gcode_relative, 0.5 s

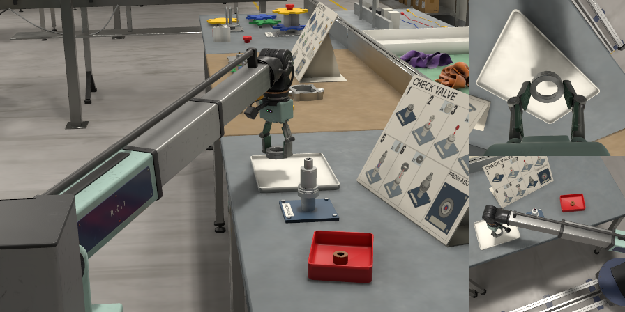R 881 -469 72, 0 -2 -100, 72 69 -1, 57. Base. Camera -1019 -263 673, 95 -5 -31, -6 -100 -2

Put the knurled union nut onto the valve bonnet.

G91 G1 X-101.7 Y-16.4 Z46.8 A-1.5 B0.9 C19.2 S47.2
